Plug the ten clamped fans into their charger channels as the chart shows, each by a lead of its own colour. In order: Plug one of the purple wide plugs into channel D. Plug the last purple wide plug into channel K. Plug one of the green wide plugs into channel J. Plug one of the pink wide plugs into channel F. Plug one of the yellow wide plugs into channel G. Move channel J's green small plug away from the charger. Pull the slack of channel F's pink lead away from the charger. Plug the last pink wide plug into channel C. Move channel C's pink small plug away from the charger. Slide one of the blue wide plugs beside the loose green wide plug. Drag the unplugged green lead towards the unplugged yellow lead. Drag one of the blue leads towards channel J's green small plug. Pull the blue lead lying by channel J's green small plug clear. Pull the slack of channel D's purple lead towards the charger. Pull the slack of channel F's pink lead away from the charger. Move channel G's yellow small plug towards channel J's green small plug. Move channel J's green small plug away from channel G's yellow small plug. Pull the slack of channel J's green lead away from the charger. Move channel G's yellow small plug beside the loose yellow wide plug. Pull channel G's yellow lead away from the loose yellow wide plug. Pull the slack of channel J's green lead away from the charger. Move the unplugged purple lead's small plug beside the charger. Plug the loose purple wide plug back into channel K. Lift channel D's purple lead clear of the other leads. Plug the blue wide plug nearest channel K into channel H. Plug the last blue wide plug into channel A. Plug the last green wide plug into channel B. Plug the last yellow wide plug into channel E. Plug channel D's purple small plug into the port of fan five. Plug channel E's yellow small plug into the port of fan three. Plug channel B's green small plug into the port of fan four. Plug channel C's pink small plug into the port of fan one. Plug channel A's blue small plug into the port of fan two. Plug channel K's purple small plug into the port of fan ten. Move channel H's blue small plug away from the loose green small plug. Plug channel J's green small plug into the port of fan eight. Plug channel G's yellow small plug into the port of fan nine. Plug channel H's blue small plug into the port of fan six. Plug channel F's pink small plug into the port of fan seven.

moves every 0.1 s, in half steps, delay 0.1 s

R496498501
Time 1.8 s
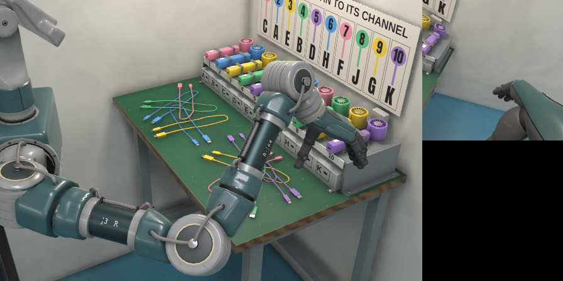C533 R559649459499600500598501519096t515488623i521606624m504606625r487607622l472604602e495650403

R496496501
R498486501e500488500
R499472502e500474500
R497458503e501462502
R497450503e501456504
R498448501e501452502
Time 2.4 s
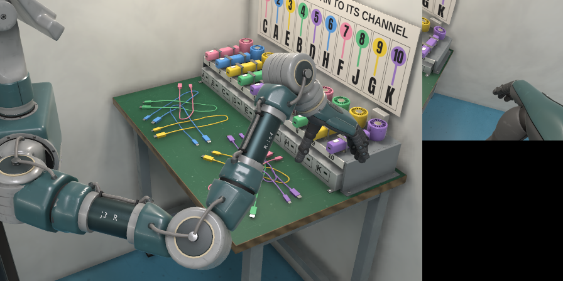C533 R559644459499600500598501519096t515488623i521606624m504606625r487607622l472604602e496646403

R498450501e500454500
R496458501e500460500
R496458501e500460500
R497456503e500458500
R497458503e500460500
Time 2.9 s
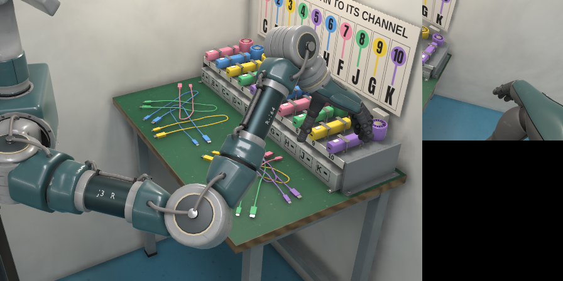C533 R559632459499600500598501519096t515488623i521606624m504606625r487607622l472604602e496634403

R497460503e498462501
R496456501e500458500
R496456501e500458500
R496456501e500458500
R499456502e501458502
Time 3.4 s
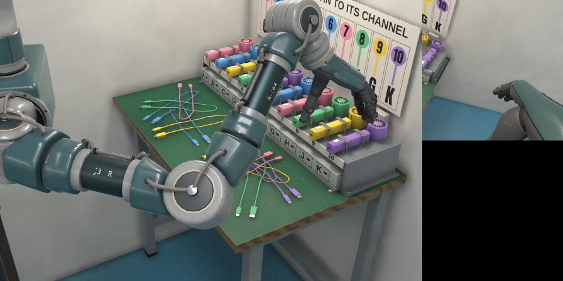C533 R559621459499600500598501519096t515488623i521606624m504606625r487607622l472604602e496623403

R499454502e500456500
R497458503e500460500
R496466501e499464498
R496478501e499474496
Re499488498
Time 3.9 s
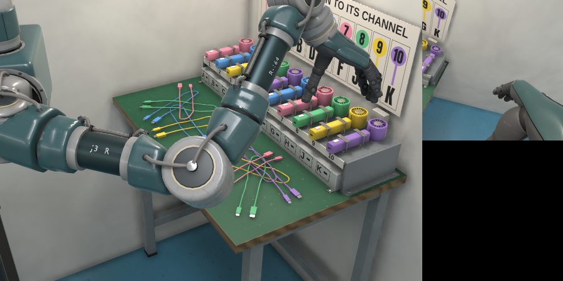C533 R559611459499600500598501519096t515488623i521606624m504606625r487607622l472604602e496613403

hold
hold
hold
hold
hold
Ri499500500m500490500r500497501
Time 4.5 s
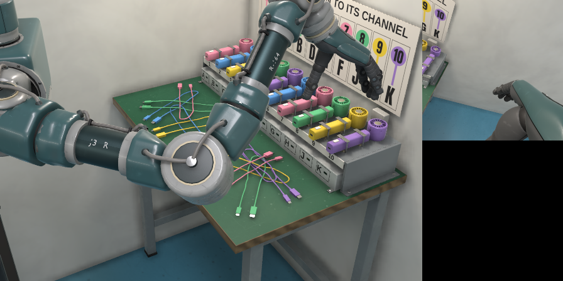C533 R559610459499600500598501519096t515488623i521606624m504606625r487607622l472604602e495611403

Ri497500500m500466493r500476499l501488505
Ri495500500m501445471r501442481l505457504
Ri495500500m502452457r502441455l507438480
Rm501474462r503464451l505451456
Rl503479459
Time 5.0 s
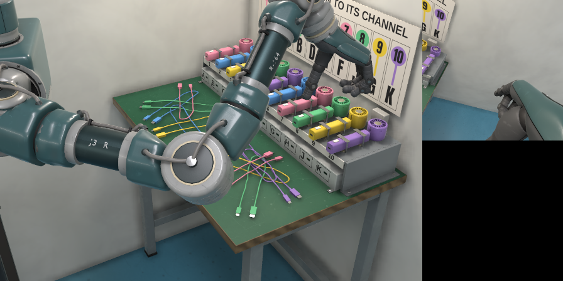C533 R559609459499600500598501519073t515488623i516605624m505547590r489543590l477547595e495611403

Rm501498493l501498479
Rm501500495l500501492
Rr500500498
Rr500500498l500501497
R498504501r500500498
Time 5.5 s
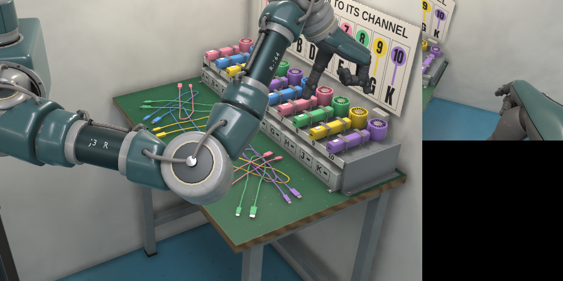C533 R559609459499600500598501519072t515488623i515605624m507544575r490540569l478539561e495611403

R503514497497504497500r500500498
R508530493494506495500r500500498
R513546488494508494500r500500498e493520485
R518564482491510490500e489526476
R520580477488512487500e484530469
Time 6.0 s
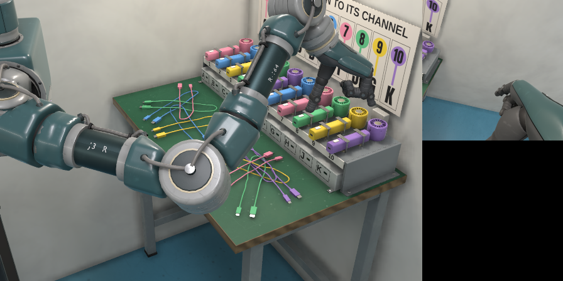C533 R562617457503600496599498514072t515488623i515605624m507544574r490540567l479539560e495614401

R521594473487512483500e479540465
R520602471485508479500e476542461
R517604472484504476500e471544459
R514594477482496470500e468540457
R510574486483488465500e466536458
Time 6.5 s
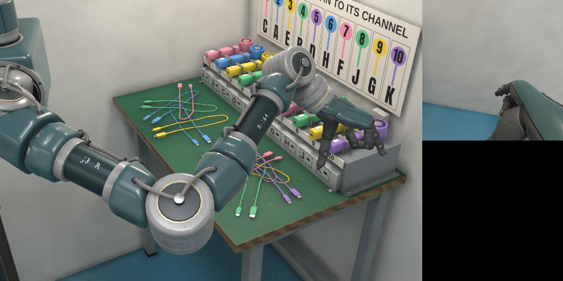C533 R569642449519597483598482508072t515488623i515605624m507544574r490540566l479539560e489623392

R510548499486478460500e468522457
R510518512487470456500e469516461
R508486527487462450500e473510464
R500458542486456446500e476504468
R492432555483450443500e479498471
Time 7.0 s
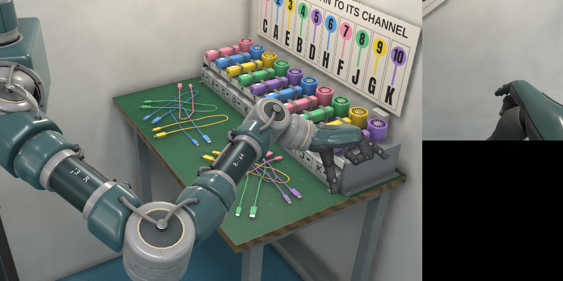C533 R573647451559579481579450535072t515488623i515605624m507544574r490540566l479539560e482629382

R480416565478446442500e482494474
R465406571475442439500e482494476
R448406576469438438500e485488477
R428416578462438436500e484486476
R411434577456438438500e485486477
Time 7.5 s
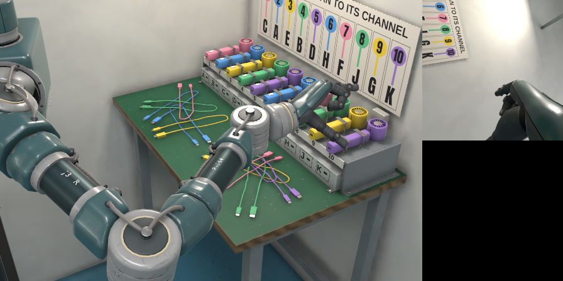C533 R567624469593536508518436575072t515488623i515605624m507544574r490540566l479539560e477627375

R398460571448438438500e483488478
R391492562440440441500e480490477
R387532549431442444500e480490477
R390572529422444444500e478490477
R395618507408446446500e475488474
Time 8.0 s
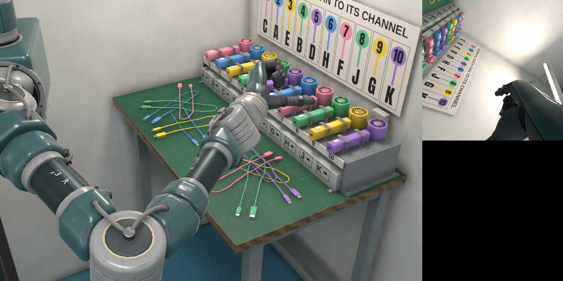C533 R541620485588503548453486587072t515488623i515605624m507544574r490540566l479539560e473623369

R404646479406448451500e473490475
R422666449406456458500e473488475
R430676421405458462500
R436676398407458468500
R439668376409460475500
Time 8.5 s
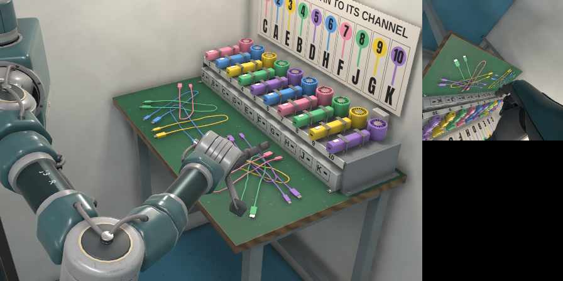C533 R518661474565524572435567536072t515488623i515605624m507544574r490540566l479539560e466619363

R441652361410460479500e470488478
R443632352414462484500e473482479
R444610350419462487500e474484483
R445588352422464492500e471490481
R446568357427466495500e471490481
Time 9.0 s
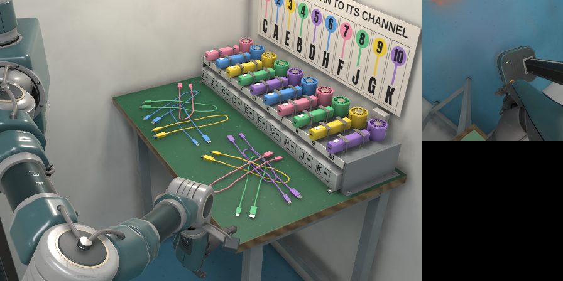C533 R503698437548565559449575458072t515488623i515605624m507544574r490540566l479539560e458616357

R451550366434468497500e472490483
R457534377439472498500e475494487
R458522389443474498500e478494488
R462512403450478501500
R466504416456480501500
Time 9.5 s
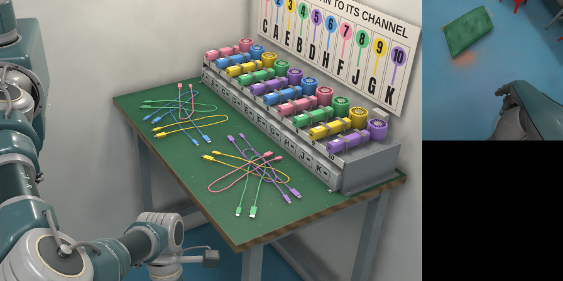C533 R491709403538588527469540414072t515488623i515605624m507544574r490540566l479539560e451614352

R470500428461482501500
R474494441466484500500
R477494453471488500500
R481494464477492501500e493496496
R486494473484494501500e493496498
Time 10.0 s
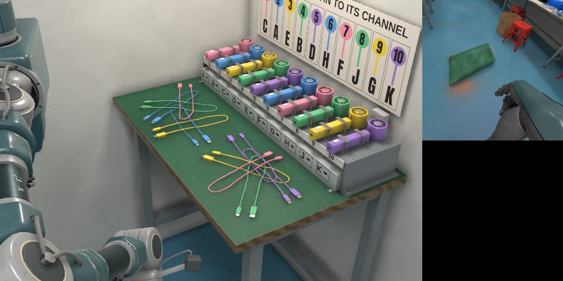C533 R484709386535594505482512402072t515488623i515605624m507544574r490540566l479539560e446614350

R491494484489496499500e495494497
R493496492494498500500
hold
R498500501
hold
hold
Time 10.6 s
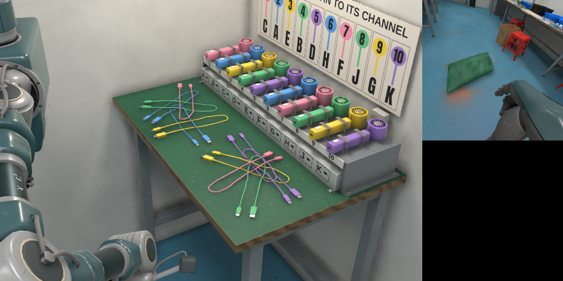C533 R483708382535594499484505401072t515488623i515605624m507544574r490540566l479539560e445613350

hold
hold
R497498503
hold
R497498503
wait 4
B502503503
B506510511
B511519523
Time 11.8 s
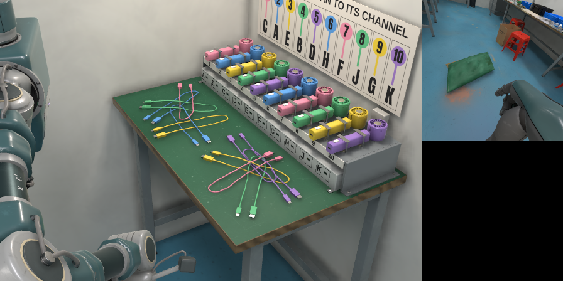C533 R483708382535594500484505401072t515488623i515605624m507544574r490540566l479539560e445613350

B516529534
B521538544
B525546553
B527553560
B529558566
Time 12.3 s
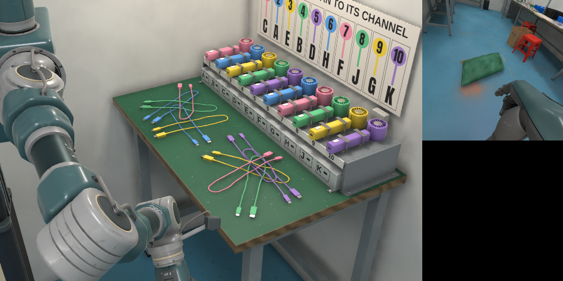C533 R498708412535594504497505400072t515488623i515605624m507544574r490540566l479539560e465613375

B531562570
B532563573
B533564573
B532563572
B531561569
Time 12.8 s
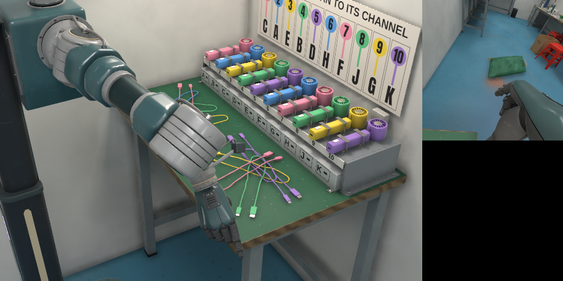C533 R516708474532594512522505403072t515488623i515605624m507544574r490540566l479539560e493613430

B529557565
B527551559
B523545552
B520537543
B515528533
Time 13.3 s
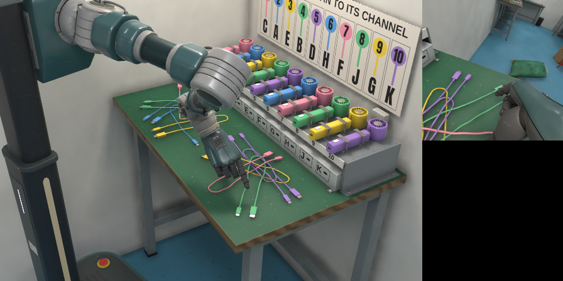C533 R518708532529594519543505410072t515488623i515605624m507544574r490540566l479539560e505613484

B511518522
B505509511
hold
hold
hold
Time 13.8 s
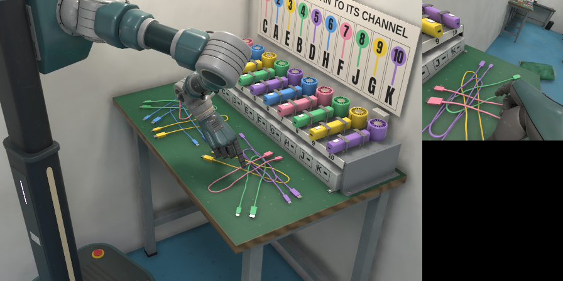C533 R516708550527594521549505413072t515488623i515605624m507544574r490540566l479539560e507613501

hold
hold
hold
hold
hold
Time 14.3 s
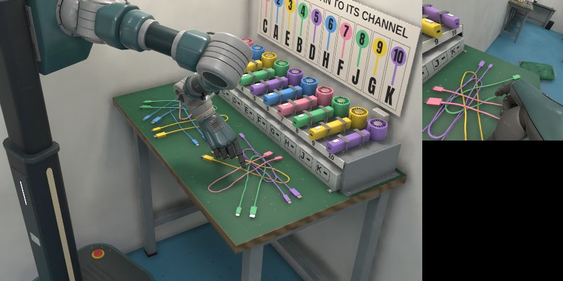C533 R516708550527594521549505413072t515488623i515605624m507544574r490540566l479539560e507613501

hold
hold
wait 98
R498500520498524507500t500504501i500491502
R499502538496546514500t500509502i500485502
R499502552496558516500t500511501i500484497
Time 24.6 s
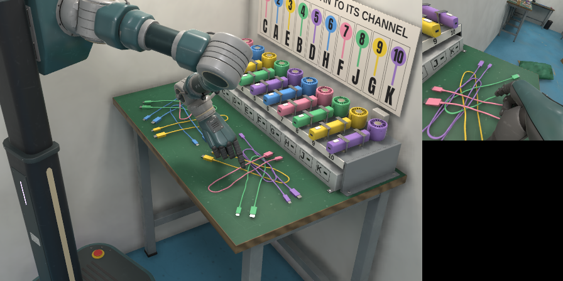C533 R516708551527594519544506410070t515489623i515603624m507544574r490540566l479539560e508613503

R499502551496560516500t500512500i500488492
R498500549497560518500t500510496i501490485
R497500547499558519500t500510490i501490486
R498502549503558518500t500512483i501490491
R498502549505558517500t500509486i501490497
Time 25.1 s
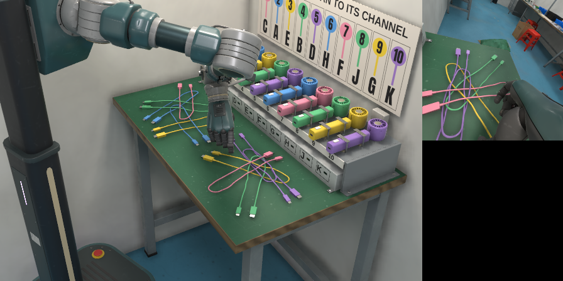C533 R516709563519598504493506400039t516507621i516579611m507544574r490540566l479539560e515617520

R499502546505558517500t501511491e508502533
R499502546507558517500t501510497i501495500
R499502546509558516500t502511499i501495500
R499502546510558514500t500499500i501497499
R499502546512558513500t500504498i501491496m500500497r500500498l500500498
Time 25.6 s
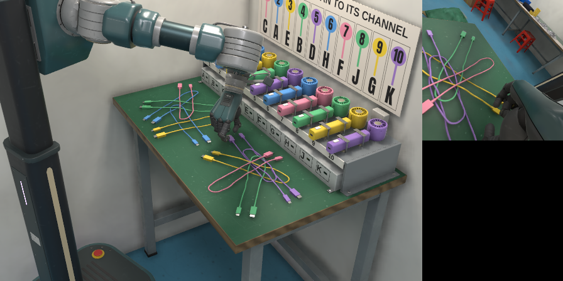C533 R516710575506600503443506418016t517524606i517568608m507544574r490540566l479539560e516619529

R499502546514558510500t500498500i500499500m499500500r500501500l501500500
R499502544516558510500t500503500m500500501
R498500542515556508500i499501501r500500501l500500501
R497500526510536505500t501508498i501493497m500500498r500500498l500500498
R498500509505514503500t501501500i500501500m499500500r499500500l499500500
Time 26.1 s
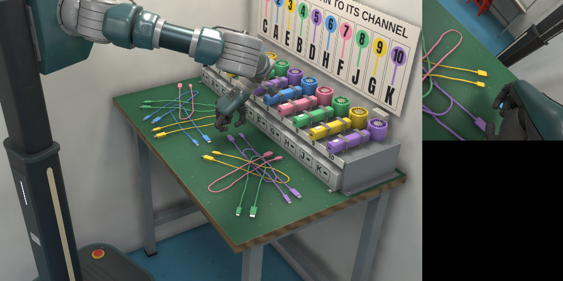C533 R516710588500599513409506458013t517526606i518564607m506544574r490540566l479539560e516621528

Rt500500501l500500501
Ri499505502m500500501r500500501l500500501
hold
hold
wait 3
R502516491
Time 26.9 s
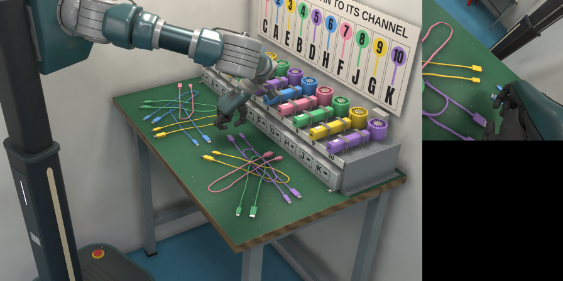C533 R516710589500599515407506464011t517528607i517566608m506543574r490540566l478539560e516622528

R507536483
R510548478
R509544481
R505536488
R500526494499498498500
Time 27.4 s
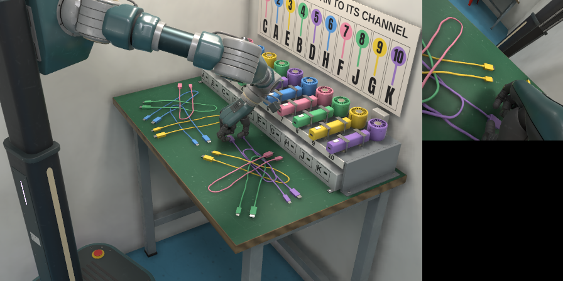C533 R519720585500599515407505464011t517528607i517566608m506543574r490540566l478539560e515625528

R498520499
R498514499
R498506501
hold
hold
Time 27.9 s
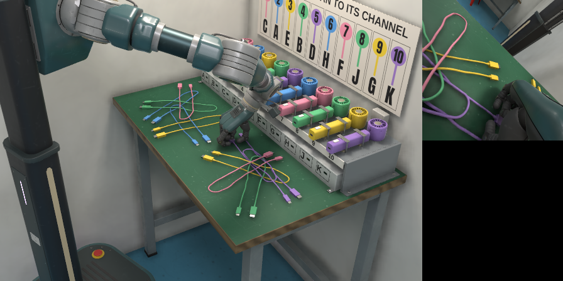C533 R519723584500599515407506463011t517528607i518565607m506543574r490540566l478539560e515627530

Rt500505499i500496501
hold
Rt500504500
Rt500502500i500496501
Ri500496501
Rt500502500
Rt500502500i500496501
Rt500503500i500496501
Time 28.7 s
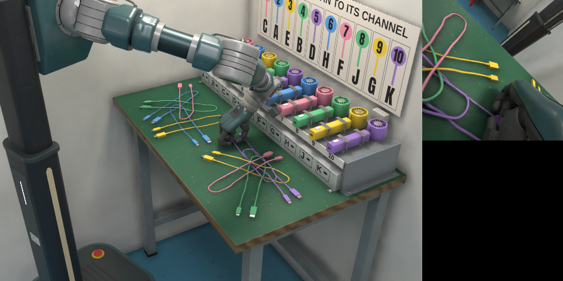C533 R518723584500599514407505463003t517534606i518561607m506543574r490540566l478539560e515627530

Ri500496501
Rt500502500i500496501
Rt500502500i500496501
Rt500502500i500496501
Rt500502500i500496501
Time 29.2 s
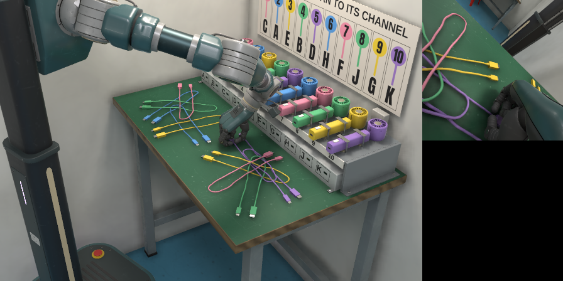C533 R518723584500599514407505463000t517537606i519557607m506543574r490540566l478539560e515627530

R500506500t500503500i500496500
Rt500504500i500496500
Rt500499500i500496500
Rt501506496i501494497m500500499r500500499l500500499
Rt502514491i503487492m500500497r500500497l501500497
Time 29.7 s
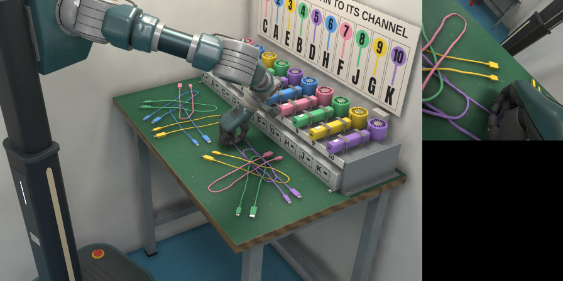C533 R518723584500599515407505463000t517539607i519554608m506543574r490540566l478539559e515627530

Rt503520486i504482487m500500497
Rm500500497r500500497l501501497
R502500499m500500497r500500497
R502494499m500500497r500500497l500500498
R500484500m500500497r500500497l500500498
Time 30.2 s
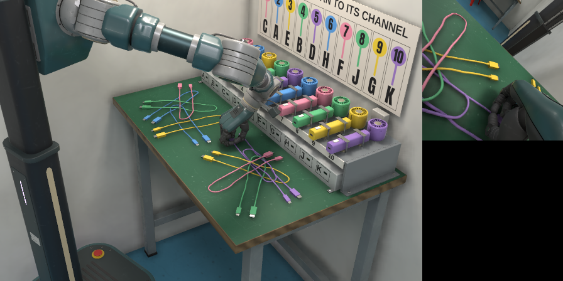C533 R519723584500599515407506463000t518540606i519553607m506543569r490540561l479540555e515627530

R498476499t503518489i504484489m500500497r500500497l500500498
R489460499500506500500t502514492i503487492m500500497l500501498
R478438496500514500500t501509495i502491495m500500497r500501497l500501498
R474434495500526500500m500500497l500501498e497464455
R478452496500538500500m500501498e492472452
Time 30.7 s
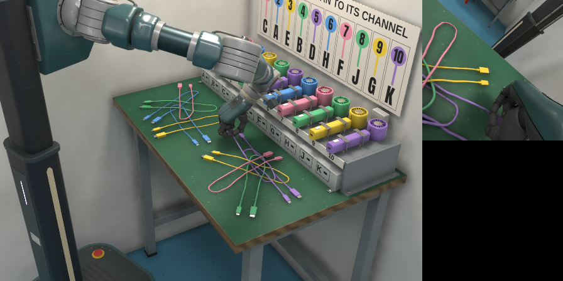C533 R517713584502599515405506469000t517540606i519553608m506543564r490541557l478541552e515623525

R480478498501548502500t502512493i503489493r499501499l500501499e489484457
R482492497501552502500t501510494i502491494m500501499e487488458
R485498498500554500500r500502499
R485498498500556500500m500501500
R485498498500556500500r500501500
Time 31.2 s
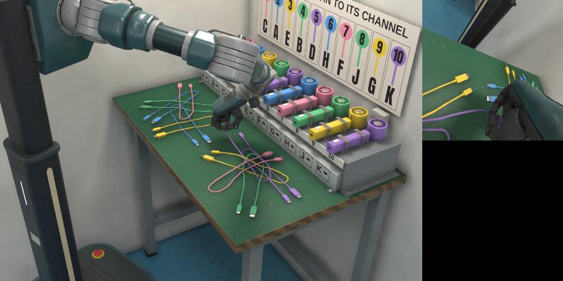C533 R513709583507599513401506512000t517540606i519553608m506545562r490542556l478542551e512618514

R484498496502554499500t502511494i502490494
R484498496502554499500t502510494
R486500496502554499500
R482508497500552500500t501510494
R479522498500546500500
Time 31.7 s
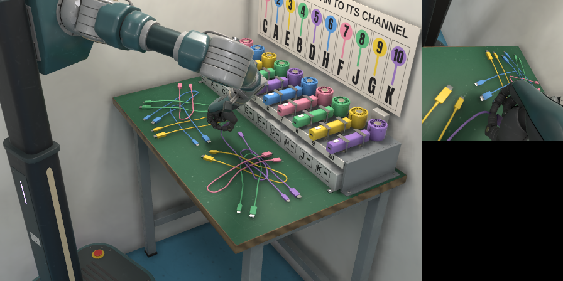C533 R510709582512599508416506553000t518540607i520553608m506545563r490543556l478542551e508615504

R476540497500536500500t501511494
R476554497502522499500
R480556498502510499500t501510494
R489546499500504500500
R496530499
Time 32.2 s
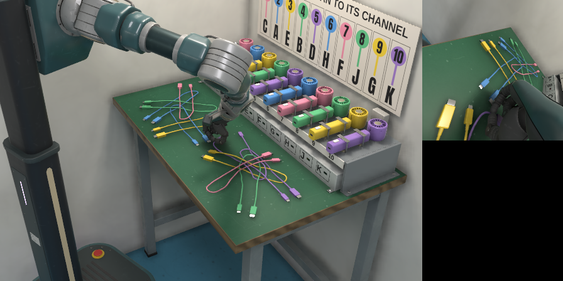C533 R506721581514599505433506574000t518540607i520553608m506545563r490543556l478542551e507617503

hold
hold
Rt502512493i502489493
Rt502514491i502487492
Rt502516490i503485491
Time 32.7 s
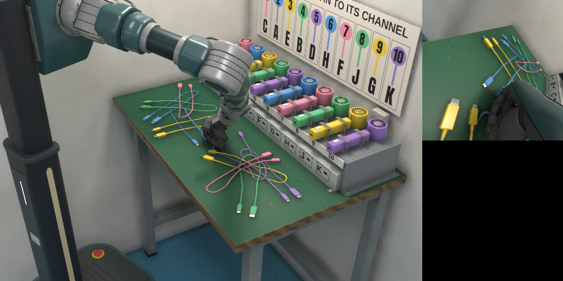C533 R505723581514599505434506575000t518540606i519553608m506545563r490543556l478542551e508618504

Rt502514491i503487492
Rt502511494i502490494m500499502r500500501l501499501
Rt501508496i501493496m500500502r500499502
Rt501506496i501495496m500500502l500499501
Rt501499499i500503499m500500502r500498503l500500503
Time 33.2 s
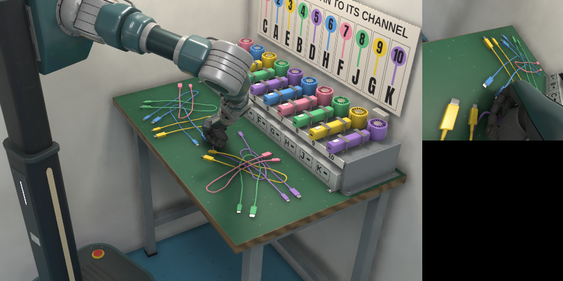C533 R505723581514599505434505575000t517540607i519553608m506545564r490542557l479541552e508618504

Rt500491501i499510500m500499507r500499506l501498507
Rt500489501i498512501m500499505r500499504l501498506
Rt500489501i498512501
Rt500495500i499509502m500500502r500500502l500500502
Ri499507501
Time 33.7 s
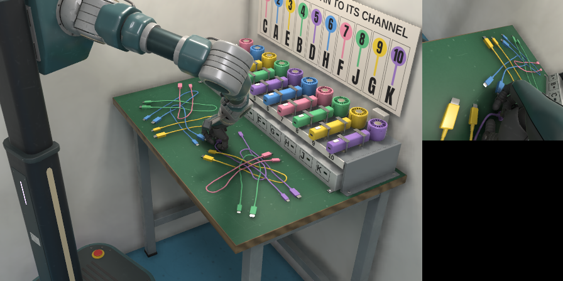C533 R506723581514599505434506575011t517529607i518564607m507544570r490540563l479539558e508618504

Rm500500504r500500502
R496490501499498498500i499504501r500500502
R496470501499496498500i499502502
R501444502498480501500i500499501
R503422503497456503500i501496500
